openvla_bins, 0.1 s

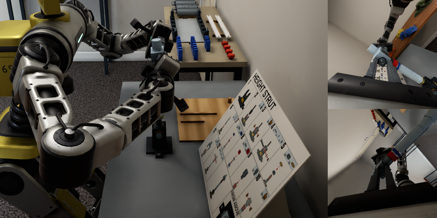R -14 -124 1057, -3 -47 88, -57 73 37, 16. L -15 -162 1130, 2 46 -89, -36 83 43, 26. Base. Camera 669, 0 -89 -46

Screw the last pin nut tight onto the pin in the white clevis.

128 128 128 128 143 99 1 128 128 127 128 113 158 61 128 128 128
